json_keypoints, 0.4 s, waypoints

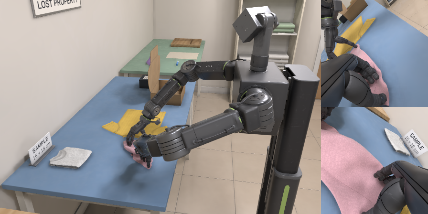R 599 -148 12, 2 1 -100, 79 62 2, 81, tips 13 -7 104, 18 85 106, 3 88 105, -11 87 103, -23 85 87. L 498 30 15, 1 -3 -100, -16 99 -3, 29, tips 12 -19 104, 17 -60 105, 3 -60 106, -11 -60 102, -23 -62 92. Base. Camera 246 1091 821, 16 -89 -42, -98 -17 -1
{"right": {"points": [596.3, -149.3, 131.7, 558.9, -179.2, 10.7, 638.1, -117.3, 12.7], "thumb": [13.0, -7.2, 103.6], "index": [17.8, 85.3, 105.5], "middle": [3.4, 87.5, 105.1], "ring": [-10.8, 86.9, 102.7], "little": [-23.1, 84.8, 87.5]}, "left": {"points": [497.6, 33.7, 134.8, 494.3, 54.3, 14.1, 502.2, 6.4, 15.5], "thumb": [12.5, -18.7, 104.4], "index": [17.3, -59.6, 104.8], "middle": [3.3, -60.2, 105.7], "ring": [-10.8, -59.7, 102.1], "little": [-23.3, -61.9, 92.0]}, "base": [0.0, 0.0, 0.000]}

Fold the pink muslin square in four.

{"right": {"points": [596.0, -149.4, 129.7, 560.4, -177.8, 8.6, 636.6, -118.1, 10.9], "thumb": [13.2, -2.9, 104.2], "index": [17.8, 86.9, 105.5], "middle": [3.4, 85.8, 105.6], "ring": [-10.8, 87.2, 102.6], "little": [-23.2, 86.1, 87.2]}, "left": {"points": [497.9, 33.7, 133.8, 494.5, 54.2, 13.2, 502.4, 6.6, 14.5], "thumb": [12.1, -19.2, 104.4], "middle": [3.3, -60.1, 105.8], "ring": [-10.8, -59.6, 102.0], "little": [-23.3, -62.0, 92.0]}, "base": [0.0, 0.1, 0.000]}
